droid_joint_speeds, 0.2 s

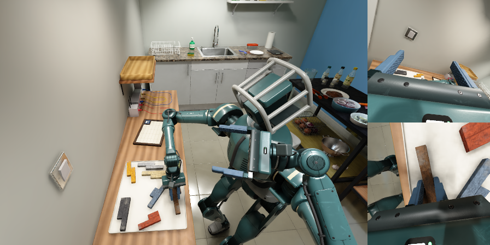R joints 79 42 -93 114 -101 64 -4, 408 -77 27, 7 32 -94, 97 -22 0, 25. L joints 96 58 -29 132 -96 68 67, 353 131 537, 75 -66 -7, -59 -71 39, 110. Torso joints 376. Base. Camera 589 404 880, -34 -72 -60, -91 42 1

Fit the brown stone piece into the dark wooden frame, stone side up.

[0.00, 0.00, 0.00, 0.00, 0.00, 0.00, -0.01, 0.89, 0.00, 0.00, 0.00, 0.00, 0.00, 0.00, 0.00, 0.00, 0.000, 0.000, 0.000, 0.00]
